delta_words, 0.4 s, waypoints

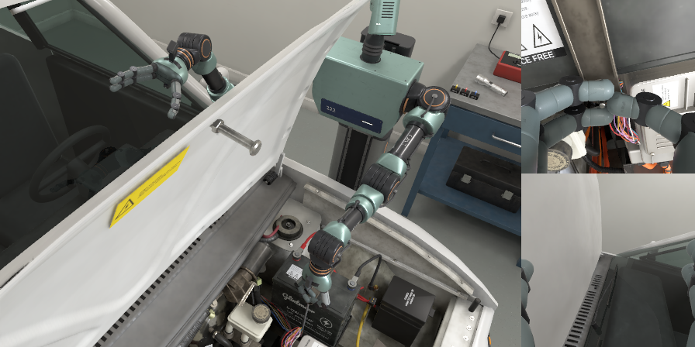R -235 585 853, -39 7 -92, -90 -26 36, 126, tips 0 -75 146, 12 74 147, -12 74 147. L 200 1152 691, -4 100 -6, 67 -2 -75, 0, tips 0 8 128, 12 -4 129, -12 -3 128. Camera 2059, 3 69 73, 100 -5 0

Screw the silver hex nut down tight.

R away 1 tipaway 0 L left 4 down 1 away 2 tipnear 2 cw 51 tipright 3t500498499i500499500m500498501
